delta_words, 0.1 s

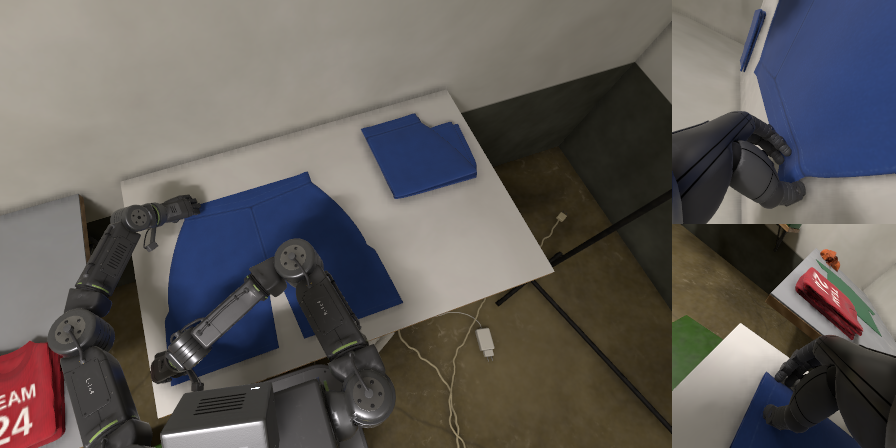R -393 1067 48, 1 100 -7, -97 -1 -26, 28, tips 12 18 104, 18 57 106, 3 61 105, -10 59 102, -23 62 92. L -427 1066 492, -11 93 36, -92 5 -39, 29, tips 12 -18 104, 17 -60 105, 4 -59 105, -10 -59 102, -23 -62 92. Base. Camera 1080, 1 92 40, 100 -1 0

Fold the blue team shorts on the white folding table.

R right 3 down 3 away 2 tipaway 0 close 7t501503500i500494499m500495500r500495500l500495500 L right 1 down 3 away 1 tipaway 0 close 8t500496500i501504500m500505500r500505500l500505500 B500500500
